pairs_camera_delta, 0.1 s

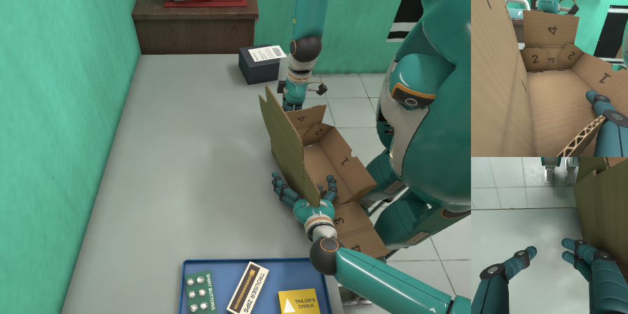R 147 -104 953, -8 66 75, 5 75 -66, 39, tips 0 -29 146, 12 27 147, -12 27 147. L 173 59 835, -3 -57 82, 100 -1 3, 122, tips 0 67 146, 12 -73 147, -12 -72 147. Base. Camera 1500, 0 -65 -76

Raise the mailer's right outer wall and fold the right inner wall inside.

R: position x=-6 y=-17 z=+8 rotation rx=+0.3 ry=-0.6 rz=-1.5 grip=+2 thumb thumb_x=+0 thumb_y=-1 thumb_z=+0 index index_x=+0 index_y=+3 index_z=+0 middle middle_x=+0 middle_y=+1 middle_z=+0 | L: position x=+0 y=+0 z=+0 rotation rx=-0.1 ry=+0.0 rz=+0.0 grip=-1 thumb thumb_x=+0 thumb_y=-1 thumb_z=+0 index index_x=+0 index_y=+1 index_z=+0 middle middle_x=+0 middle_y=+0 middle_z=+0 | base forward=+0 left=+0 turn_left=+0.0
